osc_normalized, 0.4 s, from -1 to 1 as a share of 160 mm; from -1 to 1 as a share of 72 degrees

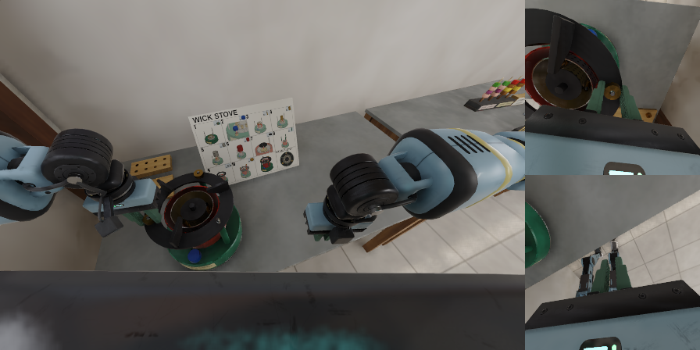R 295 -142 202, 2 1 -100, 6 -100 -1, 12. L 327 280 218, 0 0 -100, -20 98 0, 27. Base. Camera 137 0 618, 64 0 -77, 1 -100 0

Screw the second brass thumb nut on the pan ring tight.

[0.000, 0.000, 0.000, 0.000, 0.000, 0.000, 0.78, 0.001, -0.002, 0.000, -0.002, -0.001, -0.098, 0.69, 0.000, 0.000, 0.000]
